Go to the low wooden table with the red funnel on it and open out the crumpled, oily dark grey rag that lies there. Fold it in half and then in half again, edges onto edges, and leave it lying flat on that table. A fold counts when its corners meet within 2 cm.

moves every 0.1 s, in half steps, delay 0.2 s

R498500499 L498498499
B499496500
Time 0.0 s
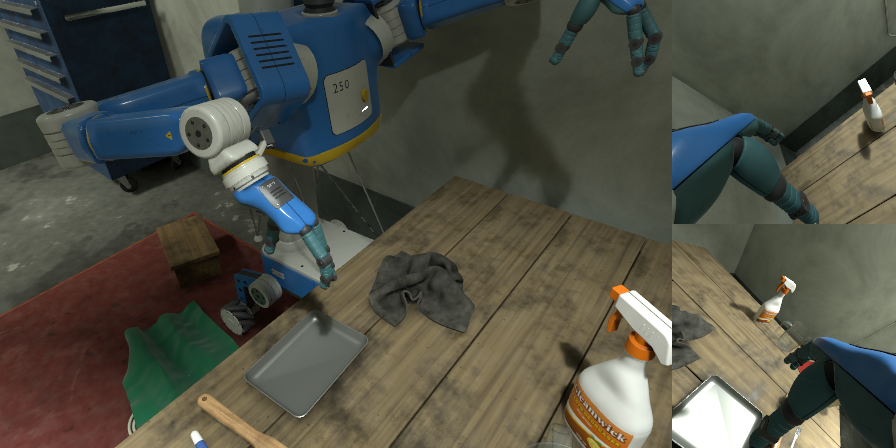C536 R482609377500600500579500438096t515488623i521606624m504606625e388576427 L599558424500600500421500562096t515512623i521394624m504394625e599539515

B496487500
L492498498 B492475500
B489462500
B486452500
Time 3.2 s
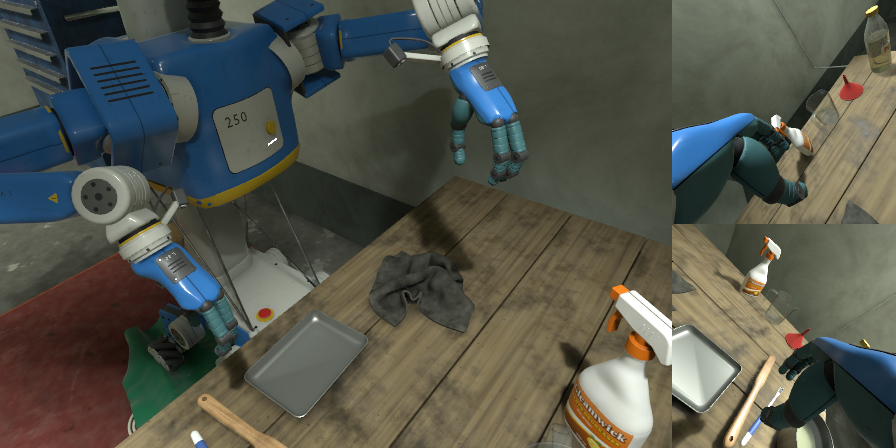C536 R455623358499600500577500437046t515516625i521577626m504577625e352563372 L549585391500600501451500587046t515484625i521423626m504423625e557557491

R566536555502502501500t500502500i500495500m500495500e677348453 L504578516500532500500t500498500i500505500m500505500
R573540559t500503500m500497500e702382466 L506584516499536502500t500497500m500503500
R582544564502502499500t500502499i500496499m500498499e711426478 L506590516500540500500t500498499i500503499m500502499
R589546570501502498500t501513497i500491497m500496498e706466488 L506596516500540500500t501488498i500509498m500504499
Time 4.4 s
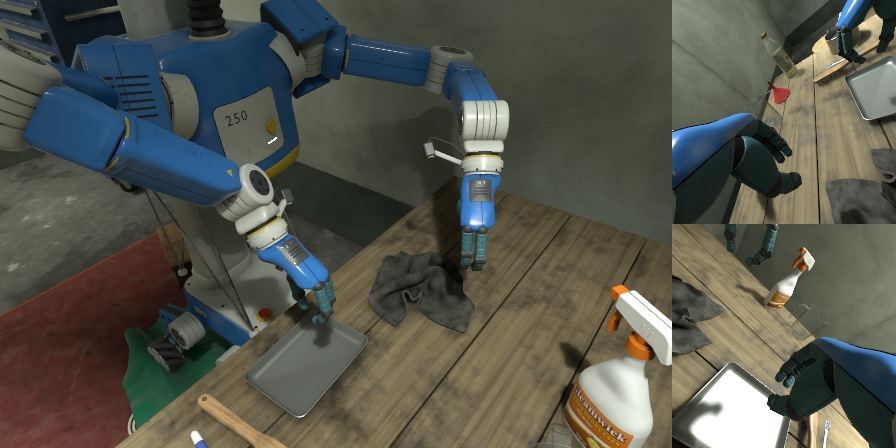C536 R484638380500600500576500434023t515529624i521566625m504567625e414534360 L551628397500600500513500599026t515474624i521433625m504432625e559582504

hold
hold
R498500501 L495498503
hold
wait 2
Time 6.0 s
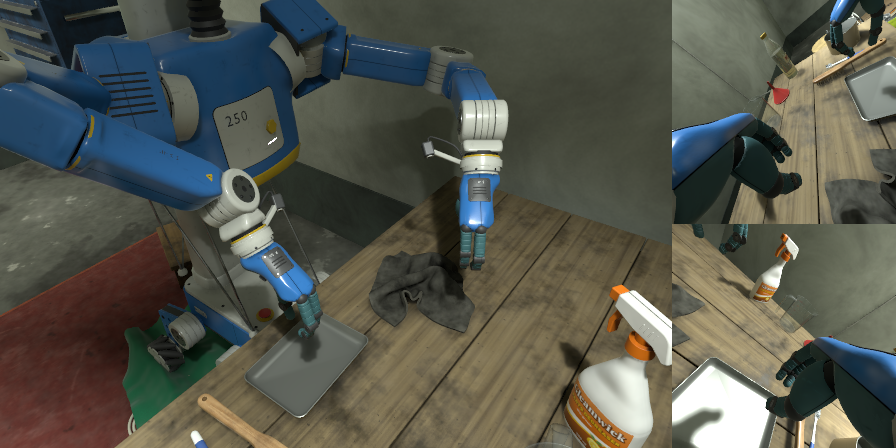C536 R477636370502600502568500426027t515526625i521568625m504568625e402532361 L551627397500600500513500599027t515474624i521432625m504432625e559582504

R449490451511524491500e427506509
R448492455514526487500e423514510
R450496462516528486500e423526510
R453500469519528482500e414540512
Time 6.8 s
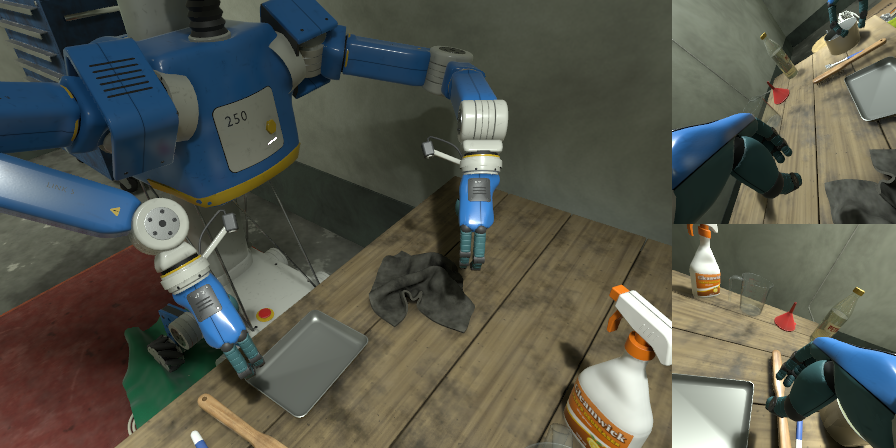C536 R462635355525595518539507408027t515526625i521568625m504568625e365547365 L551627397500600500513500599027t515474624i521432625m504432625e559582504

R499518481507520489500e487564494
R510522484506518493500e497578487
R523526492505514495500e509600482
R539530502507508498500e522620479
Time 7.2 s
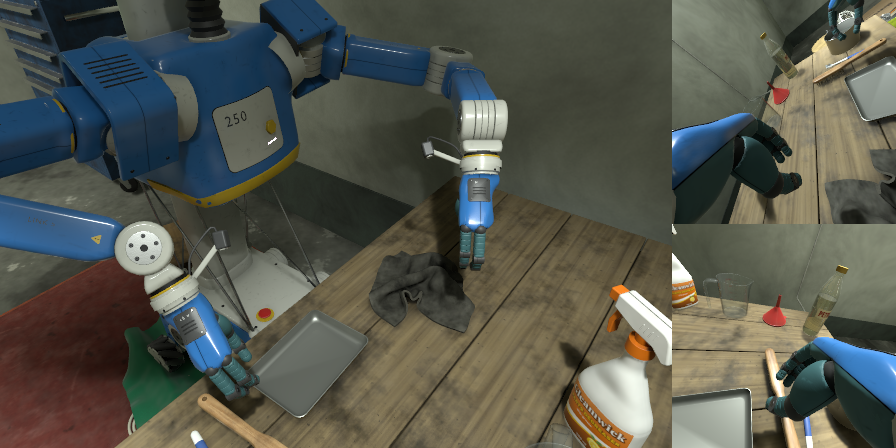C536 R462638351535592520527510404027t515526625i521568625m504568625e360558366 L551627397500600500513500599027t515474624i521432625m504432625e559582504

R554532517506502500500e540620476
R566530532506498502500e559614473
R579526546505492503500e579604470
R586522558505488505500e593594469
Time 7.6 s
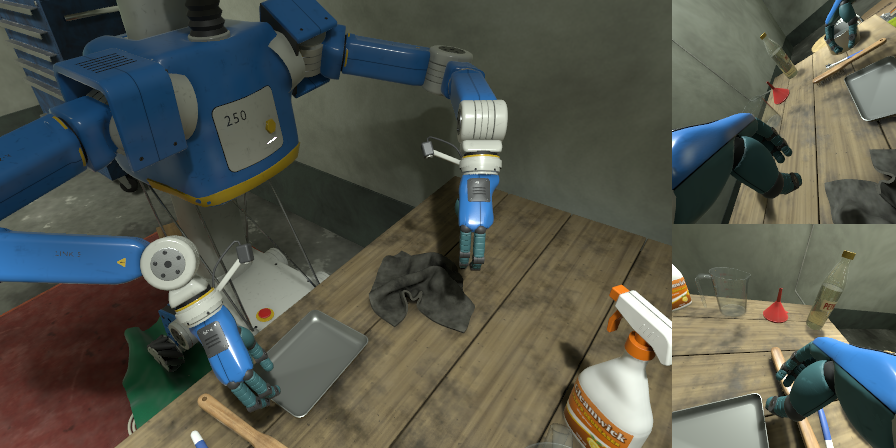C536 R470644352537590522522514404027t515526625i521568625m504568625e363576362 L551628397500600500513500599027t515474624i521432625m504432625e559582504

R589516568502484507500e605580471
R593510579500478508500e617566474
R592502583497474510500e624552478
R585496585493472511500e627536483
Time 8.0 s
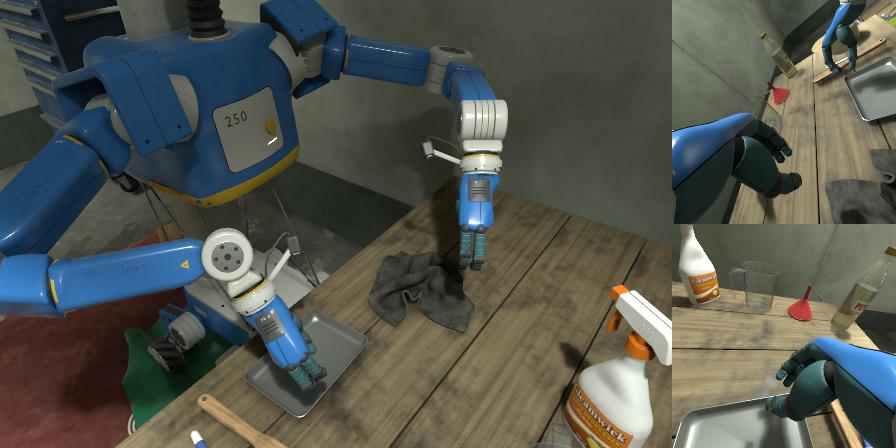C536 R487648364531591528530518406027t515526625i521568625m504568625e379594357 L551627397500600500513500599027t515474624i521432625m504432625e559582504

R576492585489472509500e626520486
R568488585487472511500e624510492
R560486583485472510500e621500498
R553484579482472512500e615492502
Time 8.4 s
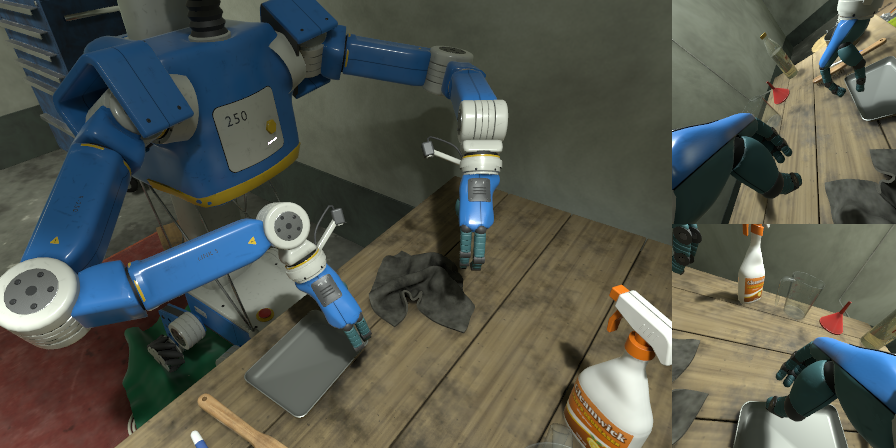C536 R503648380519594528546516413027t515526625i521568625m504568625e402601353 L551628397500600500513500599027t515474624i521432625m504432625e559582504

R543484570481472509500e606486508
R535484561479476509500e594484511
R529486553479478507500e584480512
R524486548481480507500e577476515
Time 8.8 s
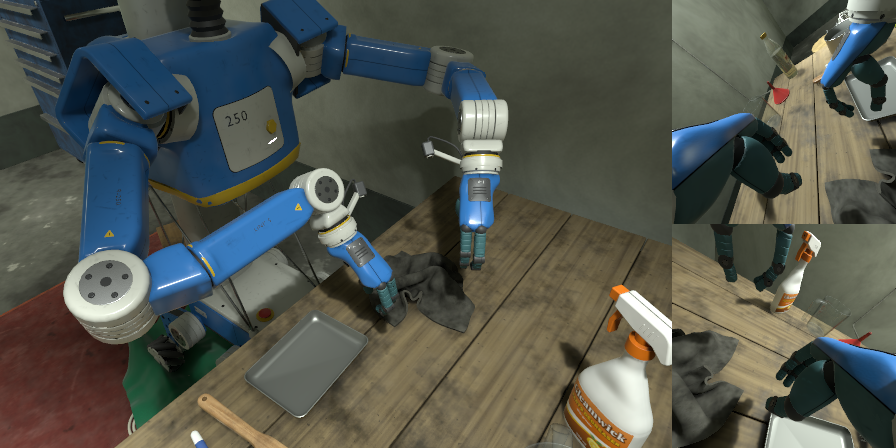C536 R513645395507598517562509422027t515526625i521568625m504568625e429599354 L551628397500600500513500599027t515474624i521432625m504432625e559582504

R519488538484484506500e561478512
R513490530484488504500e550482514
R508492523487490503500e539484510
R505494518491492502500
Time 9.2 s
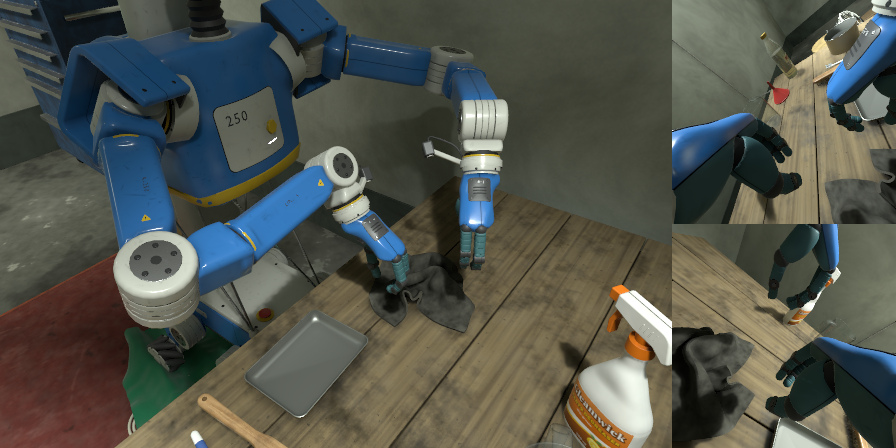C536 R517643402502600506570503428027t515526625i521568625m504568625e440595356 L551627397500600500513500599027t515474624i521432625m504432625e559582504

R503496511495496503500
R501498504498498501500
hold
hold
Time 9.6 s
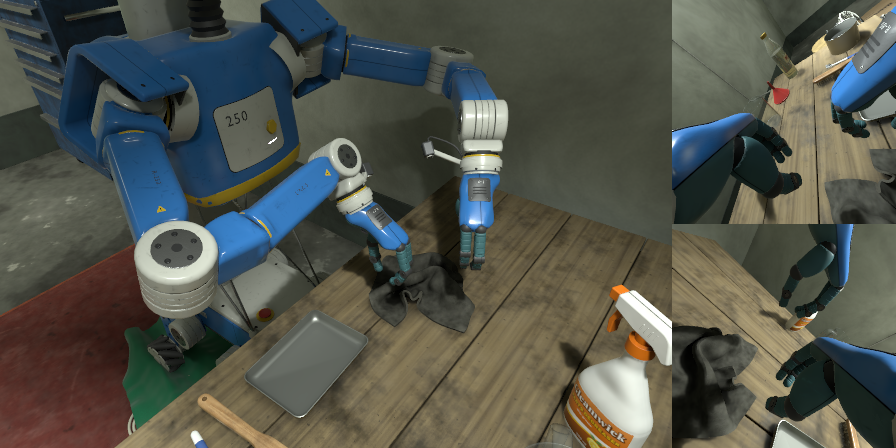C536 R518641405499600500573500432027t515526625i521568625m504568625e446593358 L551627397500600500513500599027t515474624i521432625m504432625e559582504

R498506501 L499512502500506500500
R499516502 L501528504500512500500
R501530504 L502554507500522500500
R503540505 L503574511500530500500
R504546507 L503586511498536499500
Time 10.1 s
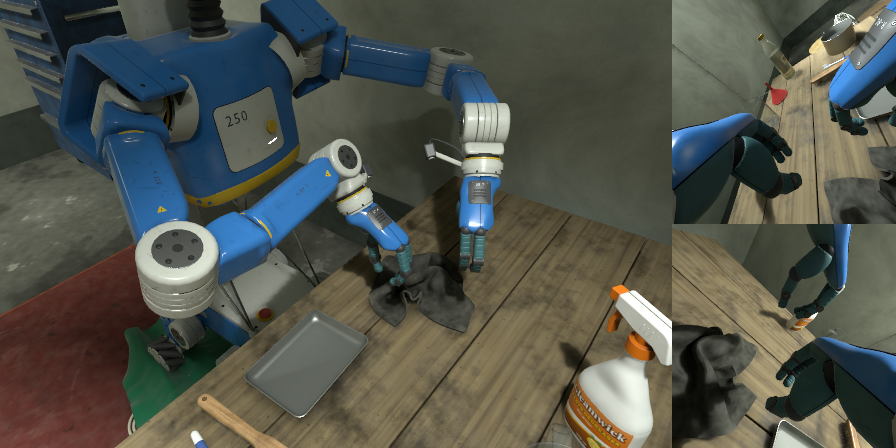C536 R518643405500600500573500432027t515526625i521568625m504568625e446594358 L551631398500600500518500598027t515474624i521432625m504432625e558585504

R505550505501500498500 L505592514498538499500
R503554505e499522510 L503594511500538500500
R501558502 L503592511500534500500
R501560502 L502586507500524500500
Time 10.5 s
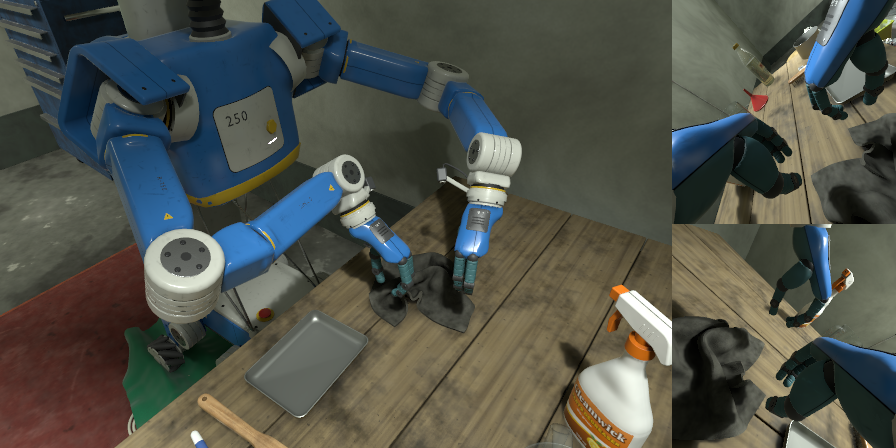C536 R519651406500600500573500432027t515526625i521568625m504568625e446598360 L552645399500600500538500592027t515474624i521432625m504432625e556593503

R501562502 L500578506501514498500
R499558502 L499564504
R499548502 L498548501
R498534501 L498532501
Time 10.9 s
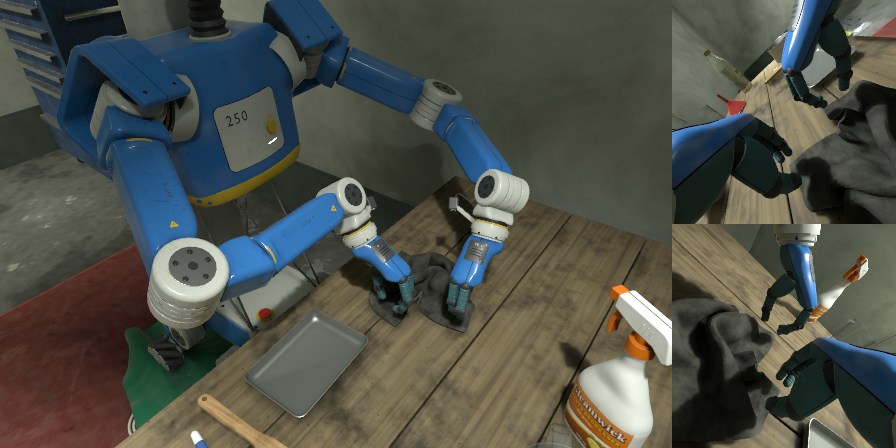C536 R520663406500600500573500432027t515526625i521568625m504568625e445603362 L553663401499600500554500584027t515474624i521432625m504432625e552601500

R499520502e503504503 L498520499
R498512501 Le495502486
R498512499 L499512502500500500500
hold
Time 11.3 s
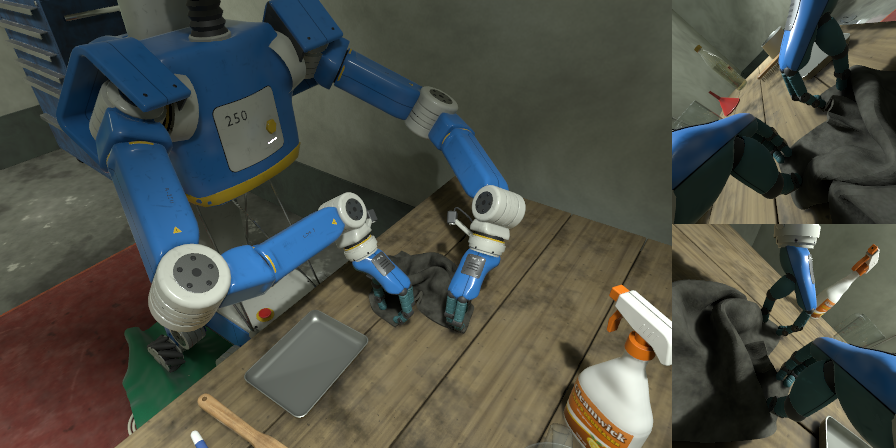C536 R520669407501600500573499432026t515526625i521568625m504568625e445606363 L553669401500600500554500584027t515475624i521433625m504433625e551604498

hold
Rt501506500i500496500m500495500 Lt500494500i500503500m500504500
hold
Ri500495500 Li500504500m500504500
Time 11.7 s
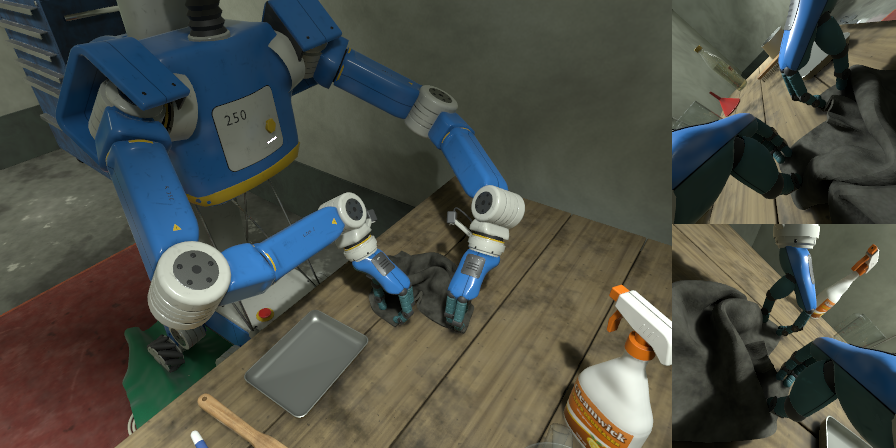C536 R520669407501600500573500432026t515526625i521568625m504568625e445606363 L553669401500600499554500584027t515475624i521433625m504433625e551604498

Rt500501499i500495500m500495500 Lt500494500i500504500m500504500
Ri500495500 Li500504500m500504500
Ri500495500m500495500 Lt501495500i500504500m500504500
Ri500495500m500496500 Lt501494499i500504500m500504500
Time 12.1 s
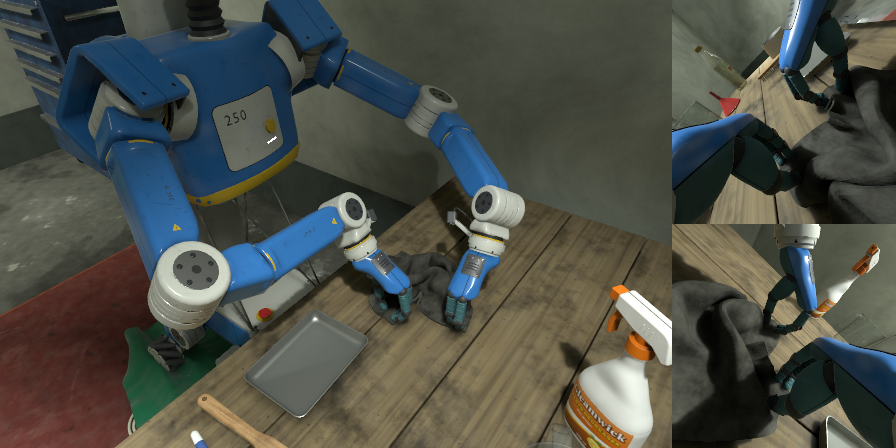C536 R520669407501600501573500432018t515528625i521562625m504561625e445606363 L553669401500600499554500584018t514470625i521437625m504438625e551604498

Ri500495500m500496500 Lt501494499i500504500m500504500
Rt501500500i500495500m500496500 Lt501494499i500504500m500504500
Ri500495500m500496500 Lt500495500i500504500m500504500
Ri500494500m500496501 Li500505500m500504500
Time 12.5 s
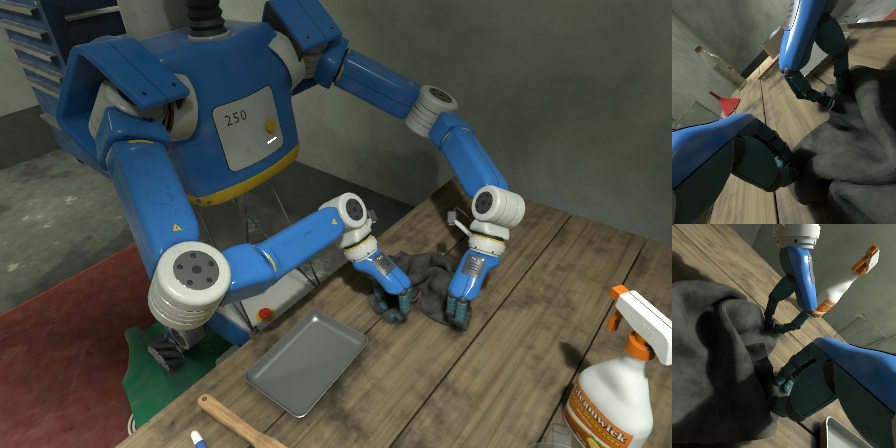C536 R520669406501600500573499432014t515527624i521556626m504556625e445606363 L553669401500600499554500584007t515465624i521442625m504443625e551604498

Ri500494499m500496500 Lt500496500i500505500m500504500
Ri500494498m500495500 Lt500499500i500506500m500504500
Ri500495499m500495500 Li500501499m500505500
Rm500496500 Li500500499m500505500
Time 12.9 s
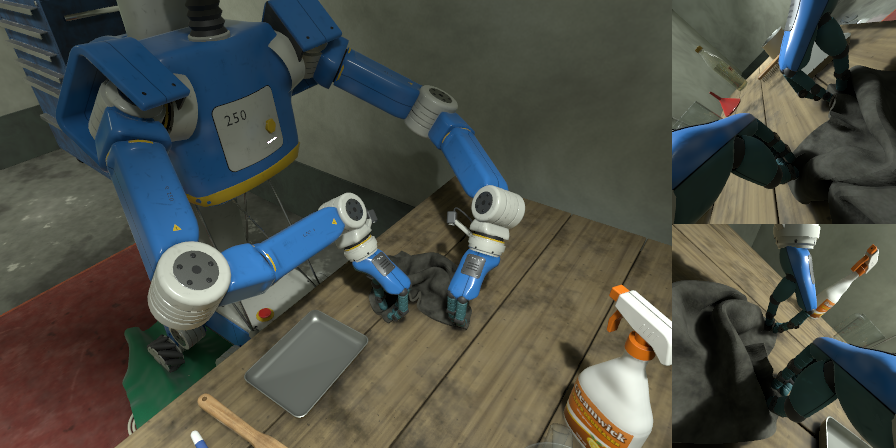C536 R520669406501600500573499432008t515527624i521549625m504551625e445606363 L553669401500600499554501584003t515464625i521446626m504447625e551604498

Rt501509498i500497499m500499499 Lm500506500
Rt502525492i498488494m500495496 Lt502483494i499512496m500504497
Rt504538484i497479488m501490493 Lt504468486i498522491m501509494
Rt505540481i496478487m501489493 Lt506458477i497528486m501513491
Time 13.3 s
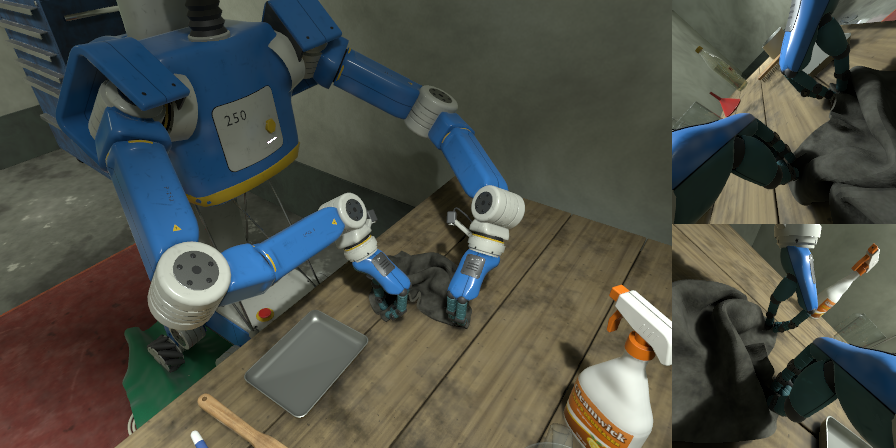C536 R520669406501600500573500432003t515529624i521546624m504548624e445606363 L553669400500600499555501584003t515465625i521445625m504450626e551604498

Ri494480488
Rt505539481i496477486m502489494
Ri496476486 Li497526485
Rt505539481m501488494 Lt506458477i497527485
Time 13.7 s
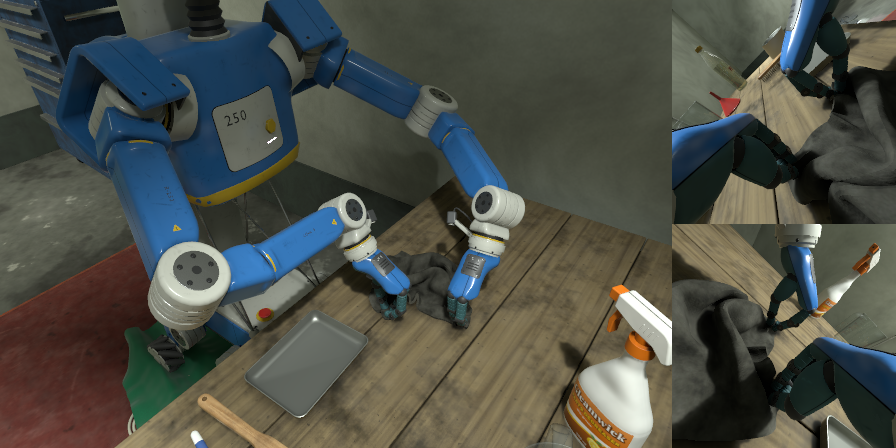C536 R520670407501600501573500432000t515532623i521546624m504547623e445606363 L553669401500600499554501584000t515464625i522448625m504449625e551604498

Rt505540481i496475485m502488494
Rt505541480m502487494
hold
R499502498t505542480 L501506504
R501490496t505542479 L503492505
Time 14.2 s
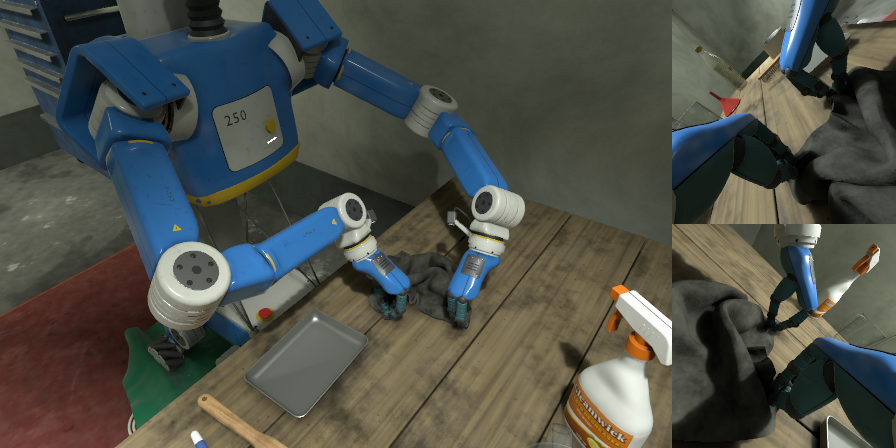C536 R520669407501600501573500432000t515532624i521546624m504546624e445606363 L553669401500600499554501584000t515463625i521448625m504449625e551604498

R503468495m502488492 L505470505
R508436494t505542479 L509438505
R511418491498498499500m502487492 L515416506500496500500
R519412484498496499500e515450483 L522410510500488500500
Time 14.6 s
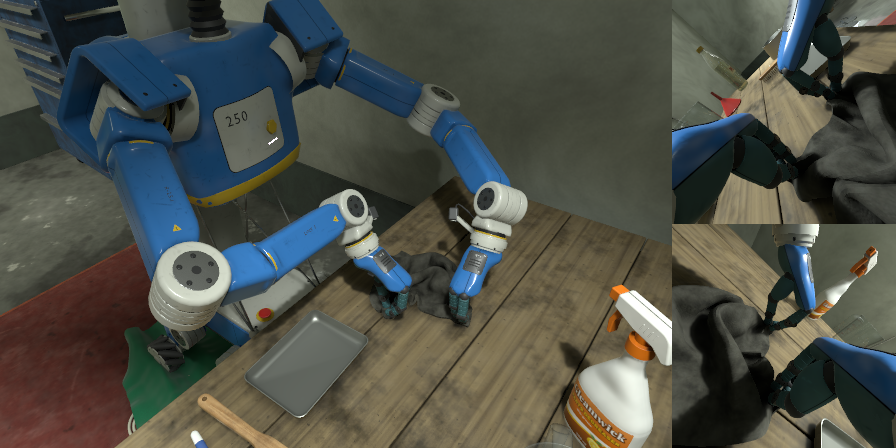C536 R521666406500600501573500432000t515532624i521547624m504546625e445605363 L554666401500600500555500584000t515463625i521448625m504449625e551603499

R529418477500494500500e514450485 L531418515500478500500
R539426469500492500500e512452487 L539426515500470500500
R546432467500490500500e511452489 L547430517500464500500
R547432463500488500500 L549434517500460500500
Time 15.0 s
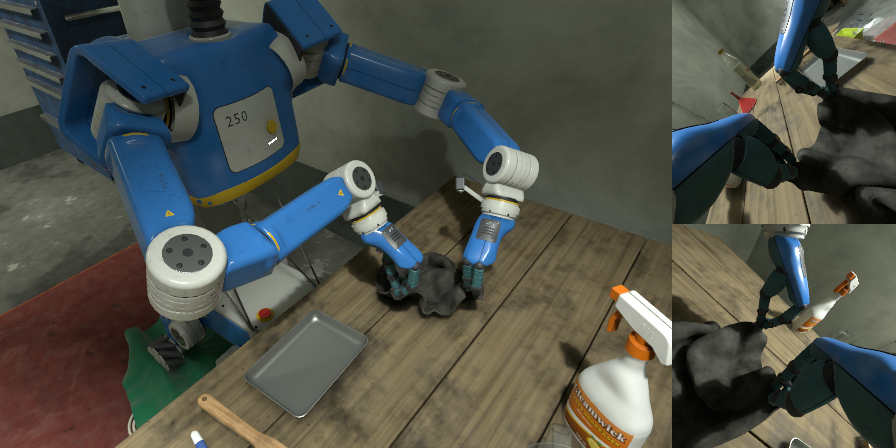C536 R527647401500600500576500435000t516533624i521547625m504546625e447594359 L560647403500600500543500590000t514463625i521448625m504449625e556593505

R548432461500488500500 L551432520500458500500e513460522
R547434463500488500500 L551434520500458500500e511460522
R547436463501488498500 L551434520500460500500e510458517
R549434464501488498500 L551434518500460500500
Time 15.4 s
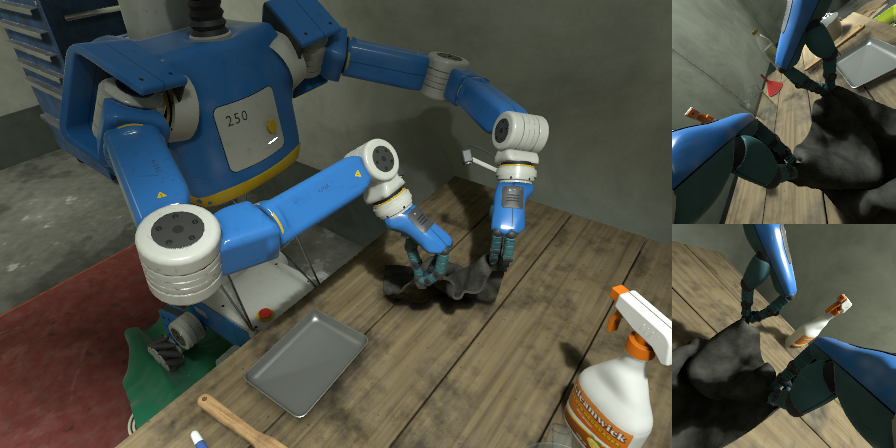C536 R537634394500600500581500441000t516533624i521547625m504546625e449584357 L570634407500600500517500599000t514463625i521449625m504449625e559585512

R547434463499488498500 L551434518500460500500
R547434463498488499500 L549434517500458500500
R547434463500488500500 L551434520500458500500
R549432464500488500500 L551434520500458500500
